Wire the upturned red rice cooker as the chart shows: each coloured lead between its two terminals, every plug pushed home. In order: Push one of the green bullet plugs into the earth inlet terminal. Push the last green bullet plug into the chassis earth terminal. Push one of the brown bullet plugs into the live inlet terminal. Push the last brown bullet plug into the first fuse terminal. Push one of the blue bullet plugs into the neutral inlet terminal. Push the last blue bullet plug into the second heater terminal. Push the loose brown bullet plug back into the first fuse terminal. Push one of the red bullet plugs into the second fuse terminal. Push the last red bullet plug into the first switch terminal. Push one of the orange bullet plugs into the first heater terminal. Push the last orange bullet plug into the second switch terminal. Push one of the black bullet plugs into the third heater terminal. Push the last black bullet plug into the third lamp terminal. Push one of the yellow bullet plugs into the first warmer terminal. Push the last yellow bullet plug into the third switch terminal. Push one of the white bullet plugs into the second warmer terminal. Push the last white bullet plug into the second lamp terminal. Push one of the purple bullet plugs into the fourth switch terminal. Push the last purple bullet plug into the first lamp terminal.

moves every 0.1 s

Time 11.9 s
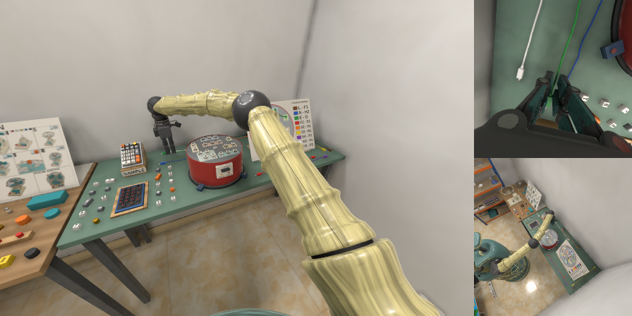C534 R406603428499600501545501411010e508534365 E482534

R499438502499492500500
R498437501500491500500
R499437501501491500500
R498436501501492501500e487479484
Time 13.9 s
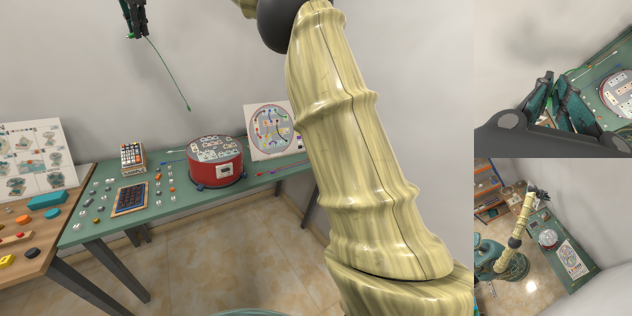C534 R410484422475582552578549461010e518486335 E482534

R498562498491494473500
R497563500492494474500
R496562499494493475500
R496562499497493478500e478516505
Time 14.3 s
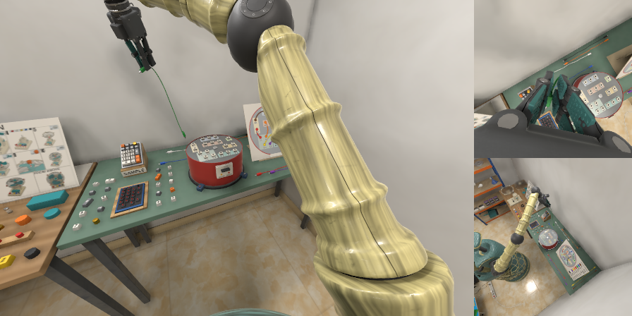C534 R410509421504590543593512467010e506494338 E482534

R497561499503493485500
R499558498509493492500
R504557497512492496500
R508558498513491497500
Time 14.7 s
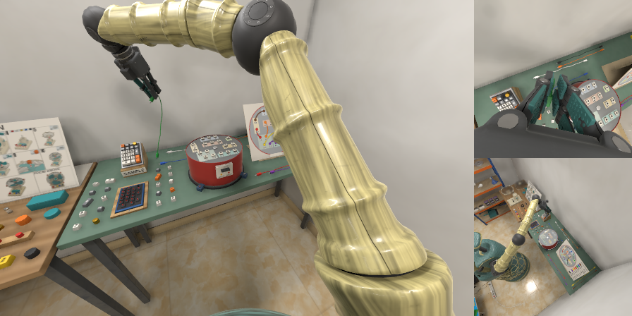C534 R409535421512584554597500477010e511494340 E482534

R523548501513492497500
R541536504513492498500
R554523506512491499500
R558515507512491499500e558483493
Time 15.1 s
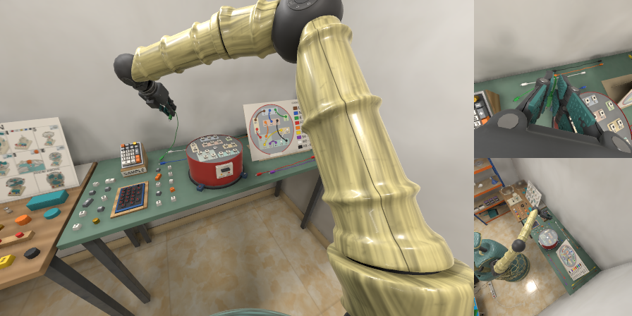C534 R424552423507570571599501490010e531488341 E482534

R558512508513492499500e556484491
R558511507513492499500e556490492
R560513508513492499500e558495494
R558514507513493500500e556501496
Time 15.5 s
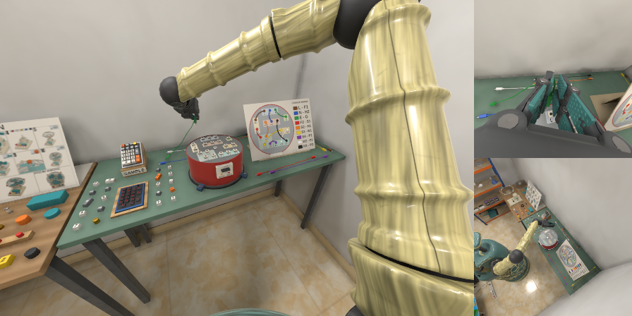C534 R450557427498554584600500503010e556483338 E482534

R549518506512493500500e549507500
R538524504509494500500e539512505
R524525503506497500500
R510521501503499500500
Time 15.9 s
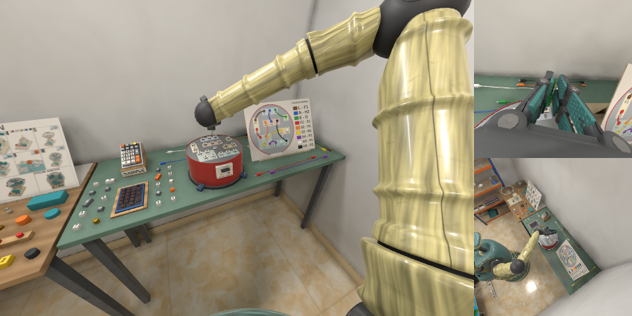C534 R467567429490542590599500511010e573488340 E482534

R502513500
hold
hold
hold
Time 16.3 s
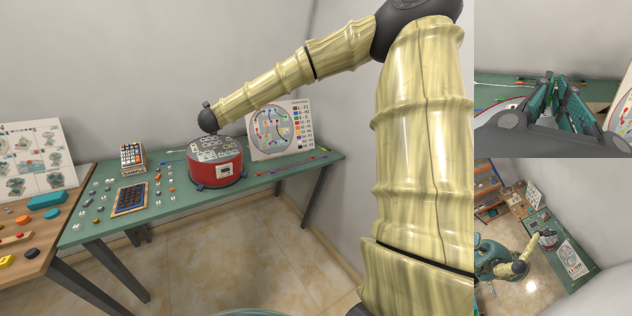C534 R468570429490541591599500511010e573489341 E482534

hold
hold
R499505505
R498510510
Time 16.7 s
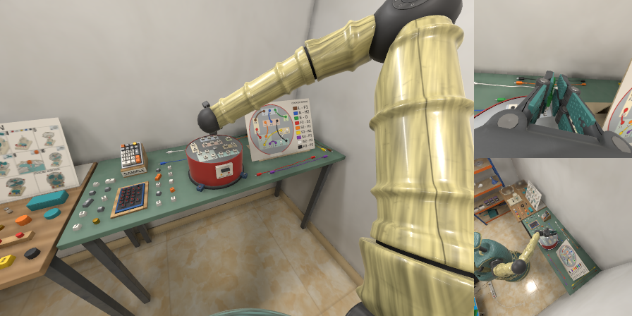C534 R467571430490541591599500511010e572490342 E482534

R498512508
R499508502
R500503496
R500502493
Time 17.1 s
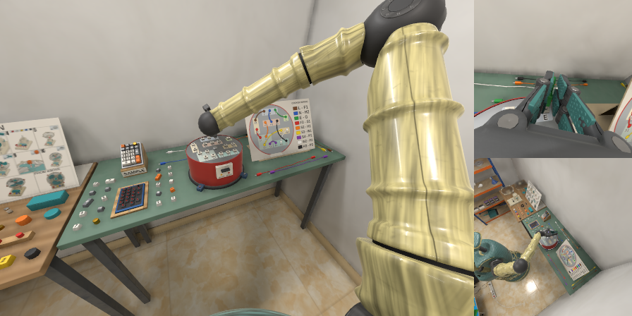C534 R467574433490541591599500511010e571491344 E482534

R500502492
R500503491
R500505491
R500506492499500500495
